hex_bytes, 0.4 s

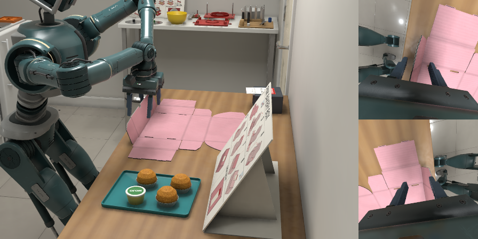R -132 611 1556, -7 100 -6, -99 -6 13, 55. L -111 675 1854, 4 98 21, 99 0 -16, 55. Base. Camera 723, 0 38 93, 100 0 0

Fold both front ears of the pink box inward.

801931A788B69788547F499E8038768008008007FB800800800
